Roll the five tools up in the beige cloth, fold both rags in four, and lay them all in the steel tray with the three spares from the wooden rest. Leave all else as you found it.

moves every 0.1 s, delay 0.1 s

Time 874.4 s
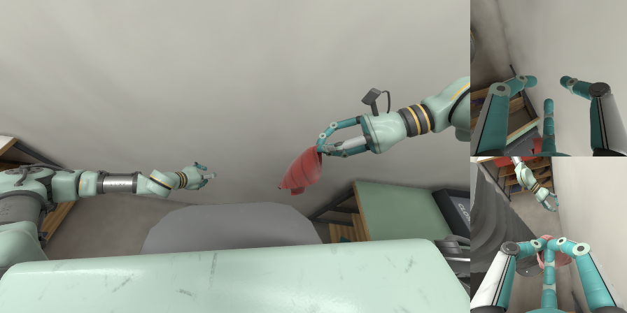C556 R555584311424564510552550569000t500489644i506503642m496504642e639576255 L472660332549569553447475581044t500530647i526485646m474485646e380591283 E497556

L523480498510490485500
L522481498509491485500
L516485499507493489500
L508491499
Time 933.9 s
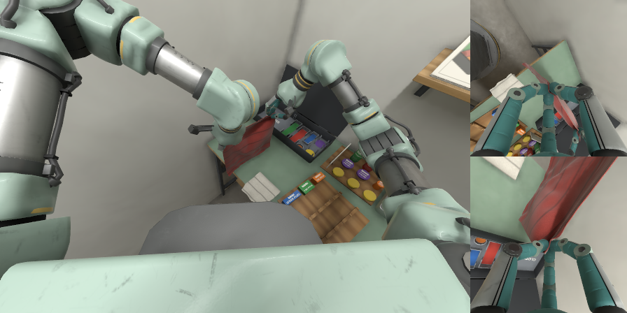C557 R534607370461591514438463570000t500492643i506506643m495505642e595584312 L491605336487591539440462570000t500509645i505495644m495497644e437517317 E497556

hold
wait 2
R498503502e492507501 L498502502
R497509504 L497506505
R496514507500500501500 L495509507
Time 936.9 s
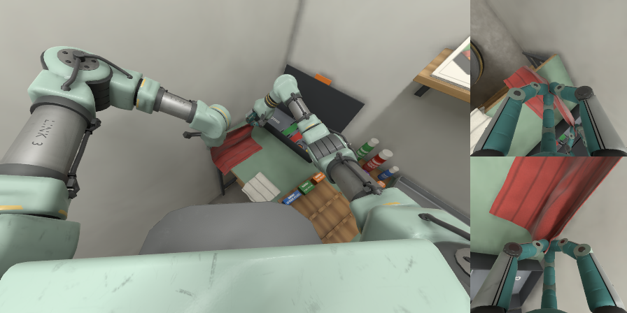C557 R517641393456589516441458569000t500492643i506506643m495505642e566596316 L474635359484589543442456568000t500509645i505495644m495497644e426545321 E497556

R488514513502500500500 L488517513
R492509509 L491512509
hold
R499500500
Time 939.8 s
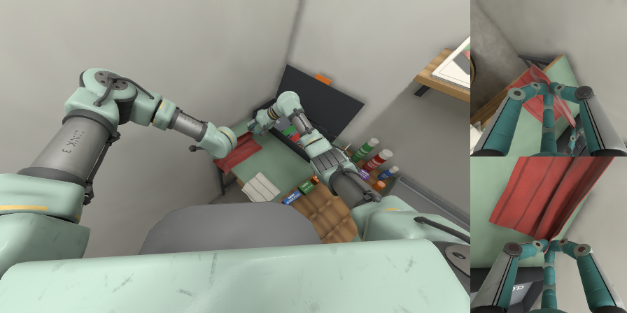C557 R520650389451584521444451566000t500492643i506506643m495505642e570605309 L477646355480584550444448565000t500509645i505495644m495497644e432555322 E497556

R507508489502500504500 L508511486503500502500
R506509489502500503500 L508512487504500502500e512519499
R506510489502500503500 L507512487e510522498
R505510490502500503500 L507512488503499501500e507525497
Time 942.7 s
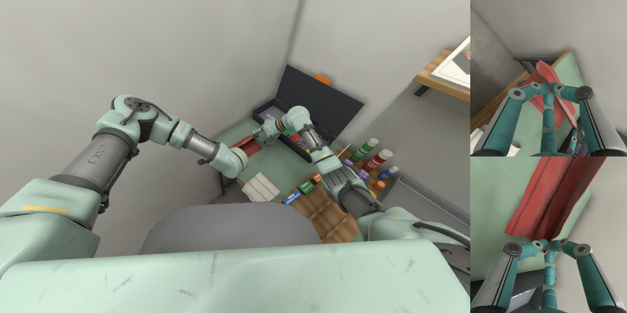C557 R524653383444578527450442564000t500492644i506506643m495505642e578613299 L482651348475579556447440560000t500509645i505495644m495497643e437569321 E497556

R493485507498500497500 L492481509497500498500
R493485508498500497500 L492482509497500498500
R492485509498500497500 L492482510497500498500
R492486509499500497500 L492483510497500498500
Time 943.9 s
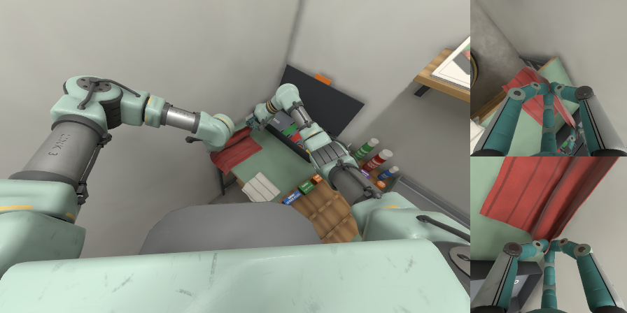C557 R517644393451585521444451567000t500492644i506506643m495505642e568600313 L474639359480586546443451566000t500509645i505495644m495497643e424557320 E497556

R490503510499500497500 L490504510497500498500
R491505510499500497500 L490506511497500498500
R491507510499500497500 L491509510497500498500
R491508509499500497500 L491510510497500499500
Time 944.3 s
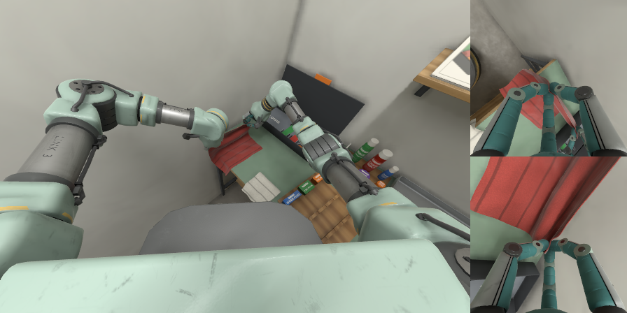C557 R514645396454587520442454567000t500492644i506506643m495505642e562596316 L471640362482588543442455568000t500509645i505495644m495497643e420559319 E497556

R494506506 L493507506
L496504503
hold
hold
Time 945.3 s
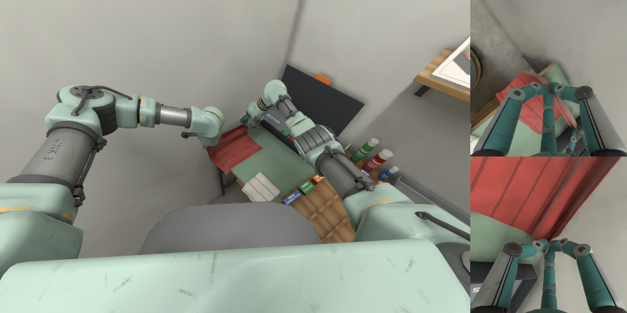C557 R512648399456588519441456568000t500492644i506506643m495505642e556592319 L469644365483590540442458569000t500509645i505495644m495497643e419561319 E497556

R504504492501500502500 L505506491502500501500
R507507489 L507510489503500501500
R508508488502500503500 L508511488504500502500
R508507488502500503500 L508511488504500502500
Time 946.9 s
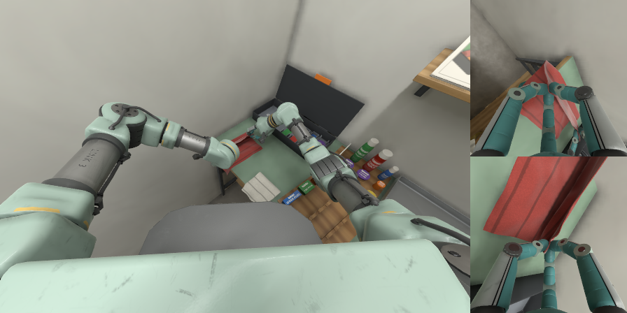C557 R519658389447581525447445565000t500492644i506506643m495505642e570609305 L477657354476582553445444562000t500509645i505495644m495497644e431573319 E497556

R507507489502500503500 L507509488504500502500
R507506489502500503500 L507509488504500502500
R507506489502500504500 L507509488504500502500
R508505489502500503500 L507508488504500502500
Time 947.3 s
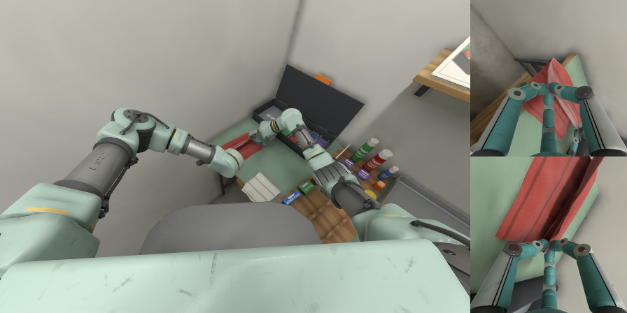C557 R522661386444578526449442564000t500492644i506506643m495505642e573612301 L480660350474579556446440560000t500509645i505495644m495497644e435577318 E497556

R508506488502500503500 L507508488504500502500
R507505488502500503500 L507508488504500502500
R507505489502500503500 L507507488
R505503492 L505505491502500501500
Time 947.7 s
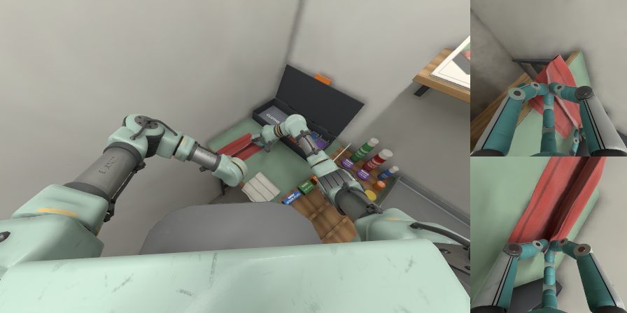C557 R524663382441576528451439562000t500492644i506506643m495505642e576616297 L482663347473576559448437557000t500509645i505495644m495497643e439581318 E497556

hold
hold
hold
hold
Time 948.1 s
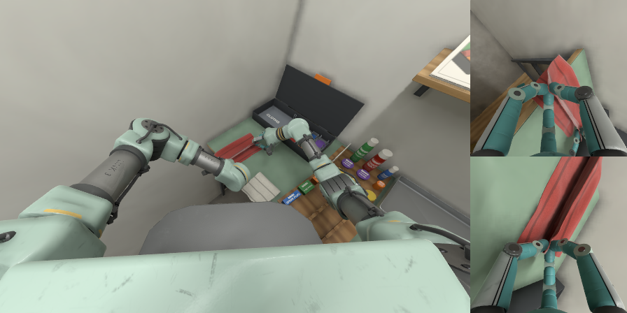C557 R525664381439574529453437562000t500492644i506506643m495505642e578617295 L483665346472575561449435556000t500509645i505495644m495497643e441583317 E497556

hold
R501498497500500501500 L500499497502500500500
R502498495501500502500 L502500495503500501500
R504498494502500503500 L503500494504500502500
R504499494502500503500 L503500494504500502500
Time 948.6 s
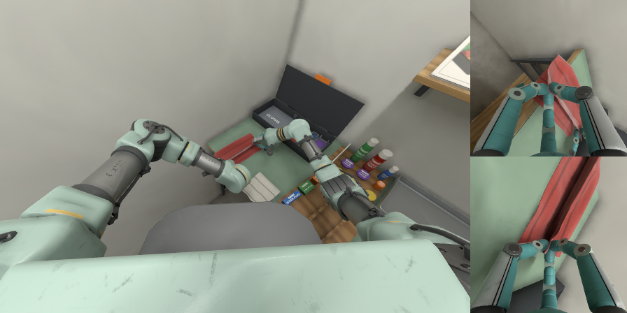C557 R526664380438573529453436562000t500492644i506506643m495505642e578617294 L484665345472573562449434555000t500509645i505495644m495497643e442584317 E497556

R505499495502500504500 L503500494504500502500
R504499495 L503500494505500502500
R504499494502500504500 L503500494505500502500
R503499494 L503500494504500502500
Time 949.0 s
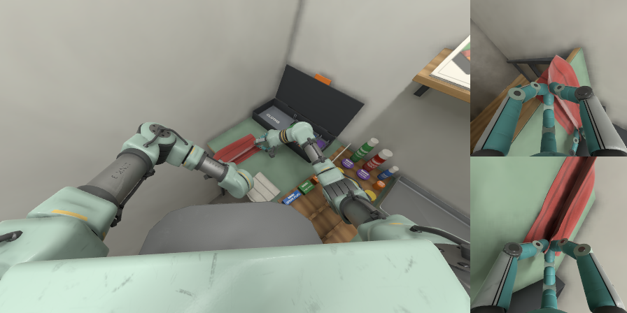C557 R527665379436570530456434560000t500492644i506506643m495505642e580619292 L485665343470569565450430552000t500509645i505495644m495497643e444586316 E497556

L502499495503500501500
R501497497501500501500
R500498498
hold
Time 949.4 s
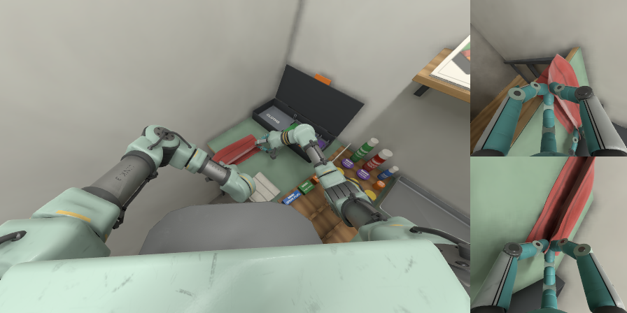C557 R528664378434568531457432559000t500492644i506506643m495505642e581620290 L486665342469567568451428549000t500509645i505495644m495497643e446588315 E497556

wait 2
R498498500 L498499500
R498498501 L498499501
R497498502 L497499502
R497498502 L497498502m526515478
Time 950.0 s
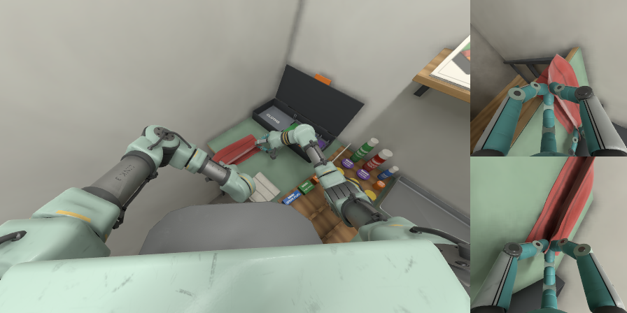C557 R528665378434568531458432559000t500492644i506506643m495505642e581620290 L486665343469567568451428549000t500509645i505495644m495497643e446588315 E497556

Rt500513492i484488487m515490489 L497498501t500485490i482512485m518510486
Rt500498499i500498498m499499499 Lt500500498i500502497m501500498
Rt500487503i513505503m487506504 Lt500511501i513495502m488493502
Rt500485503i515506504m484508505 Lt500513502i515493503m485492503
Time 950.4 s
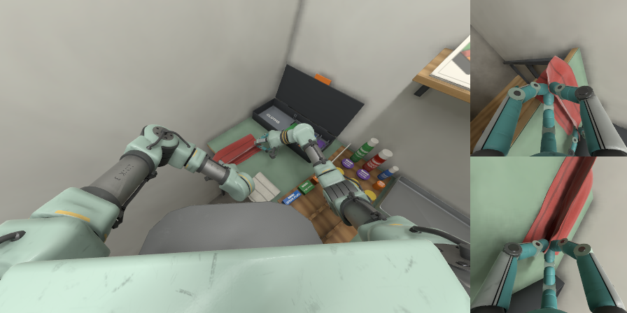C557 R528665379434568531458432559000t500491644i506506643m495505642e580619291 L485665344469567568451428549000t500510645i505495644m494497643e446587315 E497556

Rt500487503i515507504m485508505 Lt500513503i514493504m486492504
Rt500495501i507503502m493504502 Lt500505501i507496502m493496502
Ri502501500m498501500 Li502499500m498499501
hold
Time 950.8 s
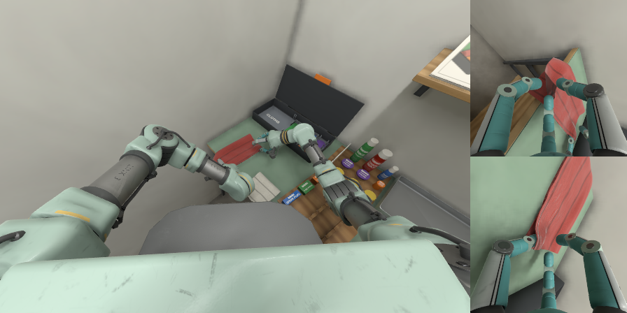C557 R528664379434568531458432559031t500476647i521511647m479512647e580619291 L485665344469567568451428549030t500523647i520489647m480489647e446587315 E497556

Lt500499500
R499497499 L499498498
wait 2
L499497499
hold
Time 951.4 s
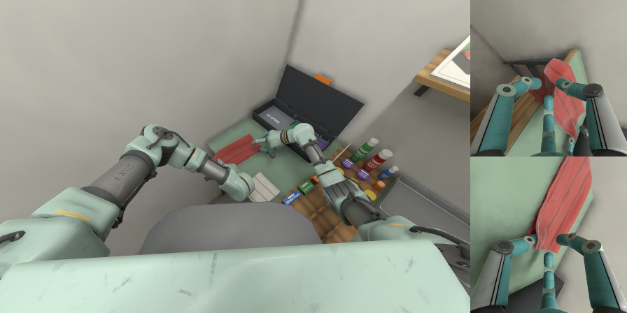C557 R528664379434568531458432559030t500477647i520511646m480512647e580619291 L485665343469567568451428549029t500522647i519489646m480489647e446587315 E497556

R499497498
R500497498
R502496497 L500497496
R505495496 L501495493
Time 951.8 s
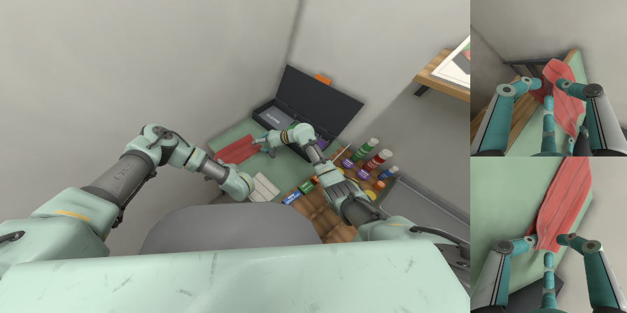C557 R528664379434568531458432559030t500477647i520511646m480512647e581619291 L485665343469567568451428549029t500522647i519489646m480489647e446587315 E497556

R507493494 L503494491
R509493494 L503494490
R509493493e505501496 L503494490
R509492494 L502493489e505496502
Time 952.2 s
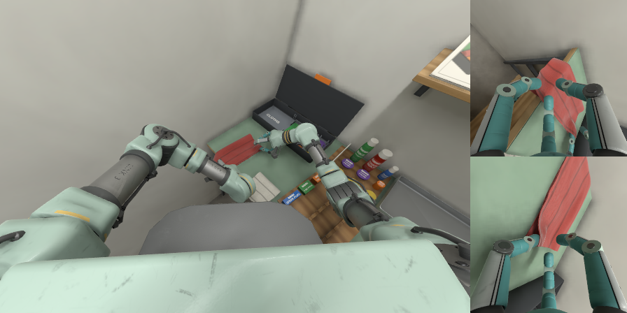C557 R530662377434568532458432559030t500477647i520511646m480512647e584619289 L486664341469567568451428549029t500522647i519489646m480489647e447587315 E497556

R508490494 L502492490e505495502
R508488494t500499500i501501500 L501490490t500503500i502499500m498499500
R508486493 L501488490
R508485493 L500487490i502499500
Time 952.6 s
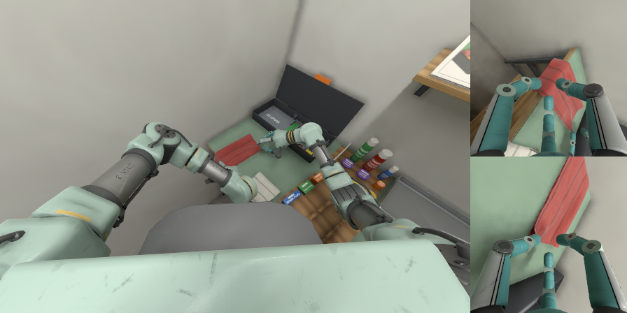C557 R533660376434568532458432559030t500477647i520511646m480512647e585619288 L487662338469567568451428549029t500522647i519489646m480489647e448586316 E497556

R507483493 L500485490m499499500
R506482493 L500483490
R506480493 L500482490
R506479492 L500481490
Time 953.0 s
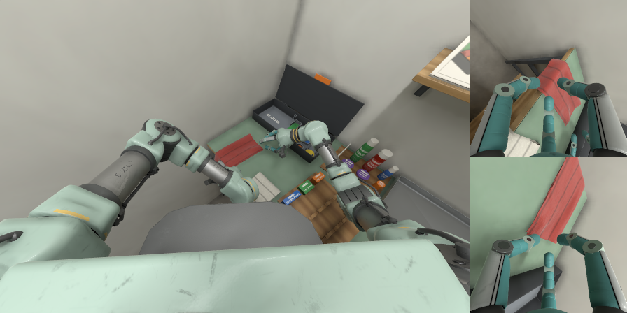C557 R536655374434568532458432559032t500476647i521512647m480512647e590618286 L487657336469567568451428549034t500525647i521488646m479488647e448583317 E497556

R506478492 L499481490
R505479493 L499481491
R503484495 L499486493
hold
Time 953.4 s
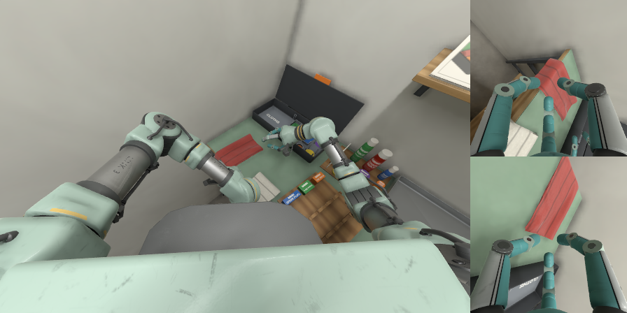C557 R538649372434568532458432559032t500476647i521512647m480512647e594616285 L487652333469567568451428549034t500525647i521488646m478487647e449579319 E497556

R500496498
hold
hold
hold
hold
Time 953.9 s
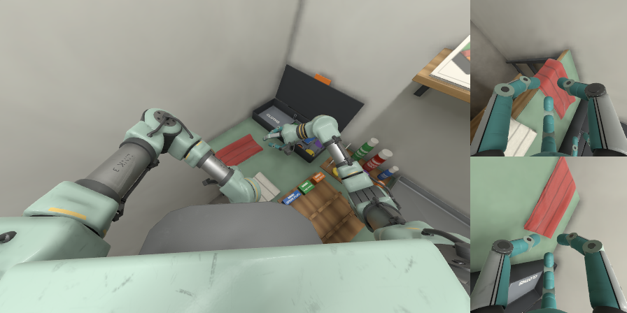C557 R538647372434568531458432559032t500476647i521512647m480512647e595616285 L487650332469567568451428549034t500525647i521488646m478487647e450577319 E497556

L500498498
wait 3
B500499499
B498491496
B495478490
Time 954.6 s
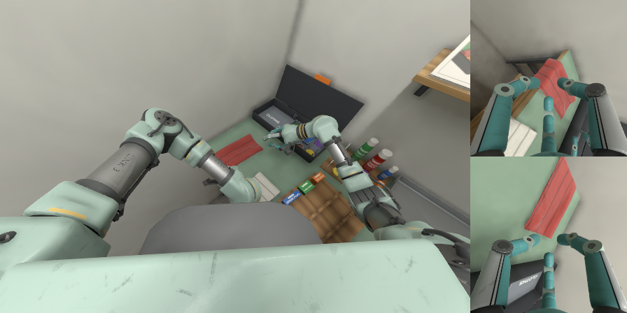C557 R538647372434568532458432559032t500476647i521512647m480512647e595616285 L488650332469567568451428549034t500525647i521488646m478487647e451577319 E497556

B493468486
B493466485
B495474488
hold
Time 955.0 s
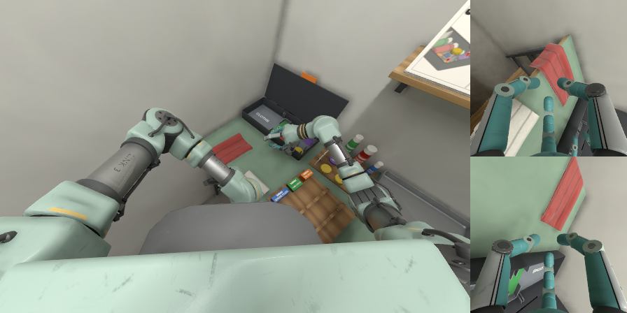C557 R547647370434568532458432560032t500476647i521512647m480512647e603615283 L495649331470567568452428550034t500525647i521488646m478487647e459577319 E497556

L491500500
hold
R496498500 L496499500 B501505502
R507500498 B502510504
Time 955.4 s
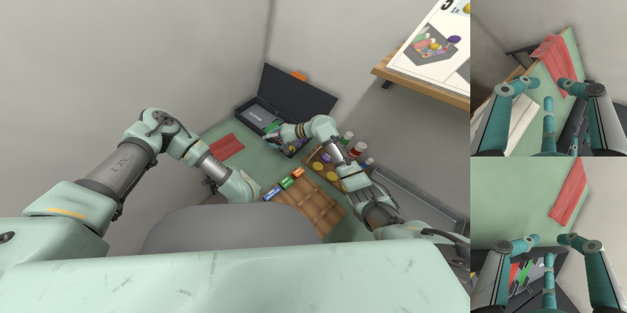C556 R531652373434569531457432559032t500476647i521512647m480512647e589621287 L480655333469567567451428549034t500525647i521488646m478487647e443582320 E497556

hold
hold
hold
hold
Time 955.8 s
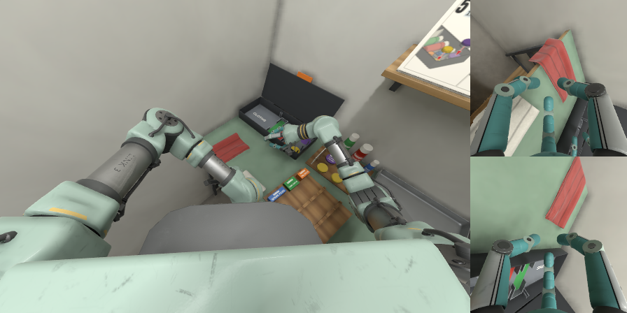C557 R542649371434568531457432559032t500476647i521512647m480512647e600617285 L492651332469567567451428549034t500525647i521488646m478487647e455578319 E497556

hold
hold
hold
hold
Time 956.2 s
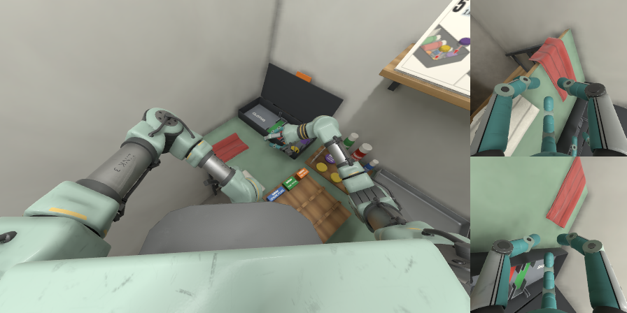C556 R540647372434568532458432560032t500476647i521512646m480512647e595615285 L488649333470567568452428550034t500525647i521488646m478487647e451576320 E497556

hold
hold
hold
hold
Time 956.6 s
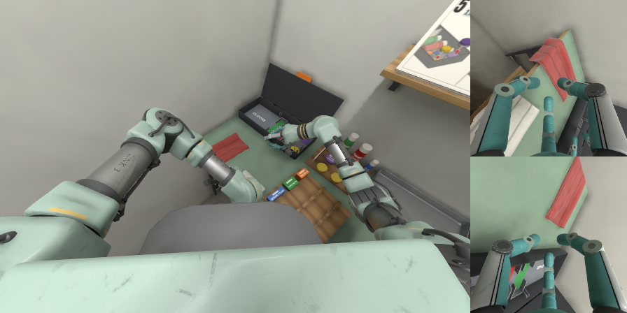C557 R542648371434568531457432559032t500476647i521512647m480512647e599617285 L491651332469567568451428549034t500525647i521488646m478487647e454578319 E497556

hold
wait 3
B500502501
B501505502
B501506503
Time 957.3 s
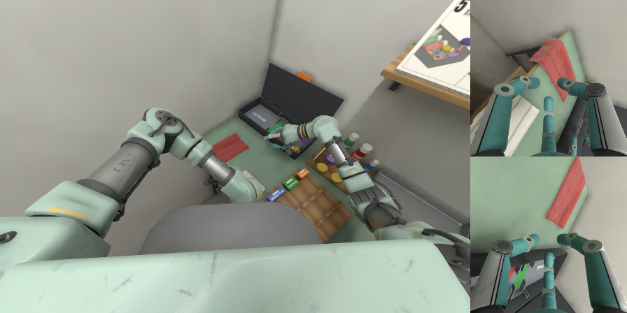C557 R541649372434568531457431559032t500476647i521512646m480512647e598617285 L491651332469567567451428549034t500525647i521488646m478487647e454578319 E497556

B501504502
B500498499
L502499499
L505499500501500499500
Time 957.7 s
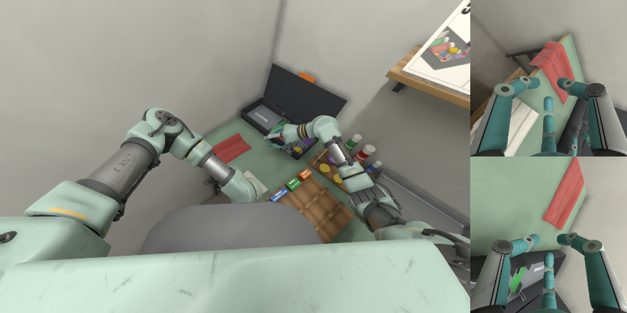C557 R544647371434568532458432560032t500476647i521512646m480512647e600615284 L493649331470567568451428550034t500525647i521488646m478487647e456577319 E497556

L505500502502500497500
R498498499 L501501505503499495500
L501502507503499494500
L504502509504499493500
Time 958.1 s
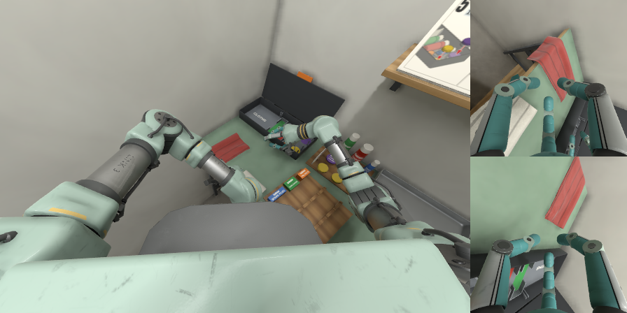C557 R541649372434568531457432559032t500476647i521512647m480512647e598617285 L491651333471566569449428547034t500525647i521488646m478487647e452579319 E497556

L507502511505500492500
L509502514507500491500
L509502516508500490500e490514495
L508502518509500489500e488514495
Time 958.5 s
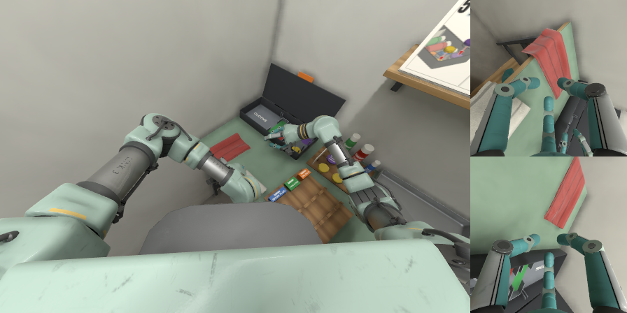C557 R542648371434568531457432559032t500476647i521512647m480512647e599617285 L495652338476565573442431543034t500525647i521488646m478487647e451582318 E497556

L507502519509500489500e486516494
L506501521510500488500e486516493
L506500523511501488500e486517492
L505498524513501488500e485517492
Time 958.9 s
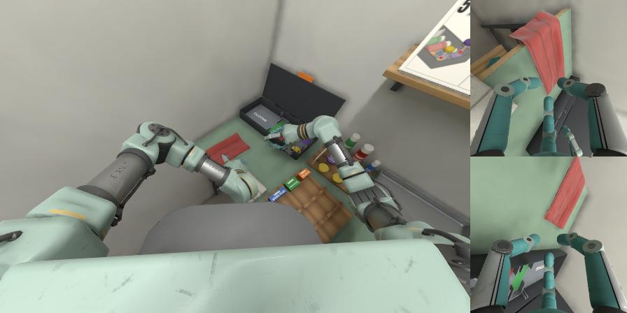C557 R542648371434568531457432559032t500476647i521512646m480512647e599617285 L498653346485558580432435534034t500525647i521488646m478487647e446588315 E497556

L504497525514502489500e485518491
L502496525515502489500e484519490
L499494526516503490500e483519489
L497493525517504491500e482519488
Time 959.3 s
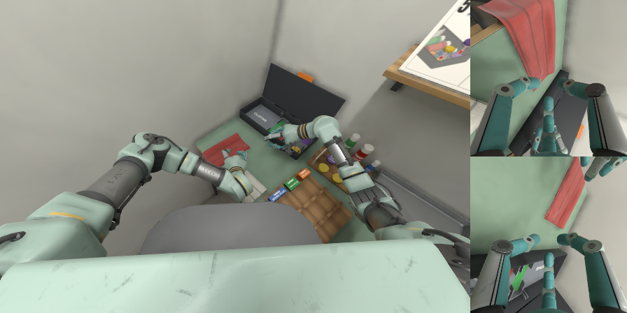C557 R542649371434568531457432559032t500476647i521512646m480512647e599617285 L499653354492548588426438527034t500525647i521488646m478487647e442593313 E497556

L495492524518505492500e482519487
L494491522519506494500e482519486
L492490519520507496500e482519484
L490490516520507498500e481519483
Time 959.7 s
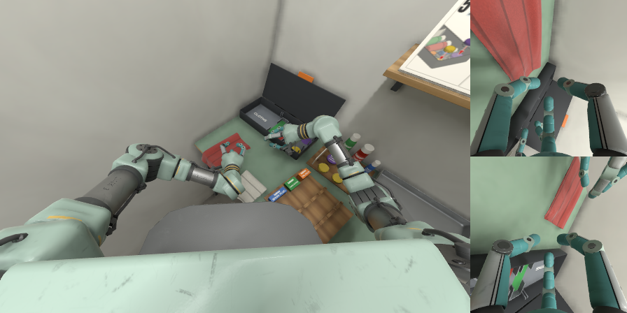C557 R542648371434568531457432559032t500476647i521512646m480512647e599617285 L498650362500530596422440518034t500525647i521488646m478487647e436600308 E497556

L489490512520508500500e481519482
L488491509520509503500e481519481
L488492505520510505500e481518481
L487494500520511507500e481517480
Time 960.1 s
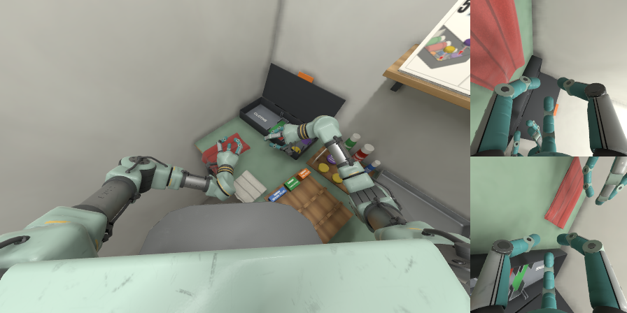C557 R542648371434568531457432559032t500476647i521512647m480512647e599617285 L495647367508508599424436512034t500525647i521488646m478487647e430606302 E497556

L487497496520511509500e481516479
L487499492519512510500e481515479
L484503490518513508500e480514479
L480506488516514505500e479511480
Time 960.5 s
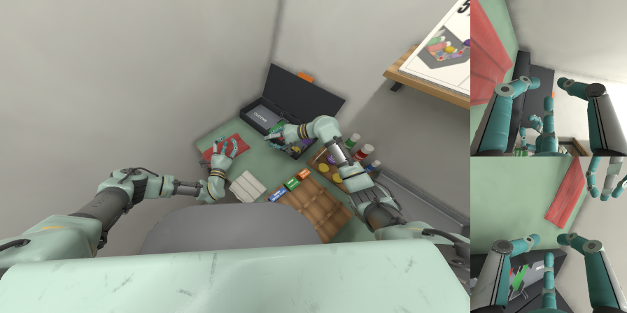C557 R542649371434568531457432559032t500476647i521512646m480512647e599617285 L492646366521488597432427506034t500525647i521488646m478487647e424612295 E497556

L475510487513515500500e478509480
L470514486508517496500e477506482
L468518485503519493500e477503483
L467520485499520492500e478501485
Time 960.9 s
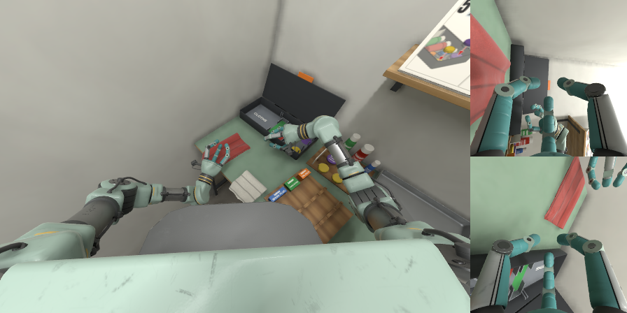C557 R542649372434568531457432559032t500476647i521512646m480512647e599617285 L484649362537475590433426507034t500525647i521488646m478487647e416615289 E497556

L468521485496519491500e480500487
L469522484493519492500e482499489
L470523483491518493500e483499489
L471523483489517495500e484498489
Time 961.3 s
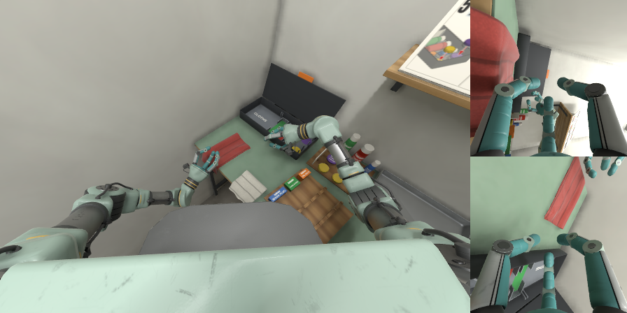C557 R542648372434568531457432559032t500476647i521512647m480512647e599617285 L474656357553475581430434526034t500525647i521488646m478487647e409615284 E497556

L471523483488515496500e485498490
L473522483487514497500e487497491
L474523482486512498500e488498492
L475521483487511499500e489498492
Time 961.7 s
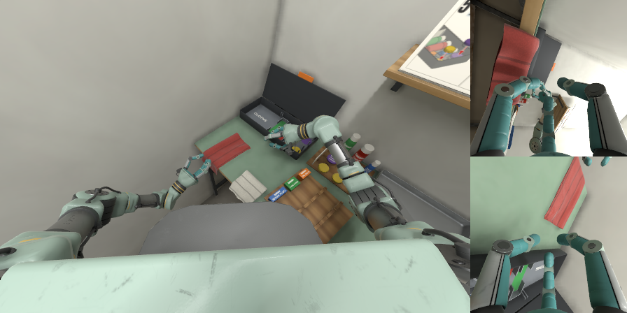C557 R542648372434568531457432559032t500476647i521512647m480512647e599617285 L465665351567484573434443548034t500525647i521488646m478487647e403614279 E497556

L476520484487509500500e490498493
L479518485488508501500e492498494
L481515487489507501500e493498495
L483513488491506501500
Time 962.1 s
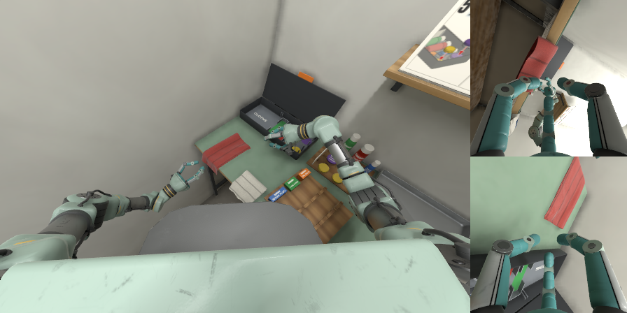C557 R542648372434568531457432559032t500476647i521512646m480512647e599617285 L457673346574494567439451562034t500525647i521488646m478487647e399614277 E497556

L486510490492504500500
L489508492494503500500
L492505494496502500500
hold
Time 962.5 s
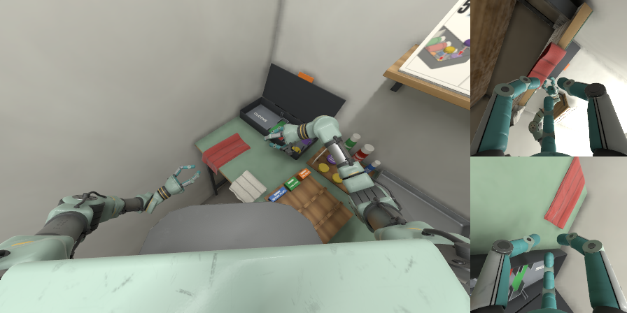C556 R542649372434568531457432559032t500476647i521512646m480512647e599617285 L454676343576499565442455568034t500525647i521488646m478487647e398613276 E497556

L498500497499501501500
hold
hold
hold
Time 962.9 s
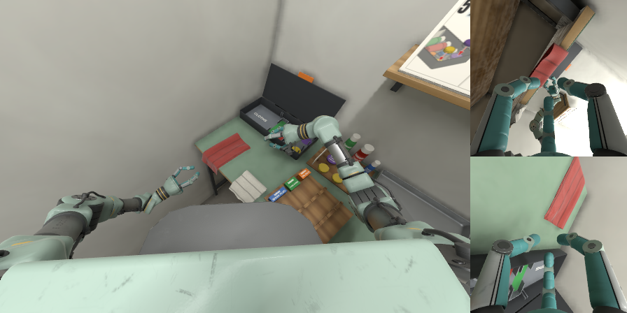C557 R542649372434568531457432559032t500476647i521512646m480512647e599617285 L453677342577500564443456569034t500525647i521488646m478487647e398613276 E497556

hold
hold
L501498500
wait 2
L501498500t500507500i507496500m494496500
L502498500t500516500i514492500m486492500
L502498500t500523500i520488500m480488500
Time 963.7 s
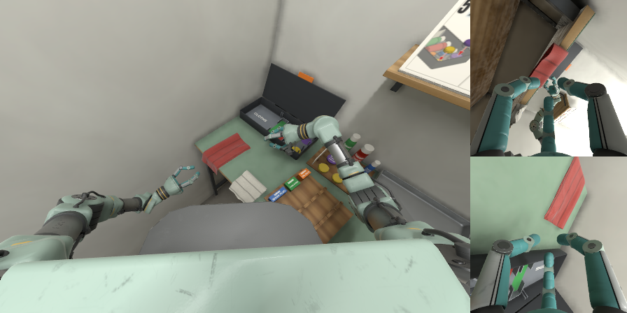C557 R542649372434568531457432559032t500476647i521512646m480512647e599617285 L453677343577500564443456569036t500526647i522487646m478487647e398613276 E497556

L502498501t500523500i520488500m479488500
L503498501
L503498502
L504498502
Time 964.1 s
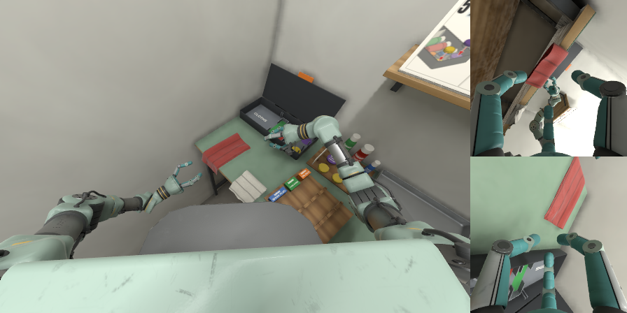C556 R542649372434568531457432559032t500476647i521512646m480512647e599617285 L454676343577500564443456569089t500553647i544474647m455474647e398613276 E497556

L504498503
L504498503
L504498503i501500500
L505499503
